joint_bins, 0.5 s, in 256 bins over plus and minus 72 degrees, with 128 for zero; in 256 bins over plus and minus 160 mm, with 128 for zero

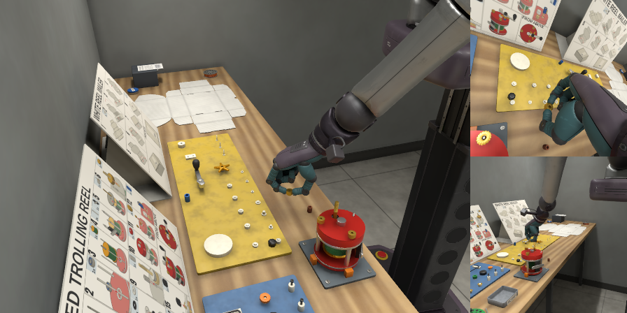R joints -70 77 -35 115 15 -13 72, 429 144 108, 0 0 -100, 91 -42 0, 3, tips 18 33 106, 18 58 108, 7 44 65, -10 42 57, -21 42 52. Torso joints 887. Base. Camera 629 773 614, -11 -84 -53, -99 15 -3

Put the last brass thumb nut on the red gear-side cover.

85 124 115 131 150 170 148 0 128 128 128 128 128 128 128 128 128 128 128 128 128 128 128 128 128 128 128
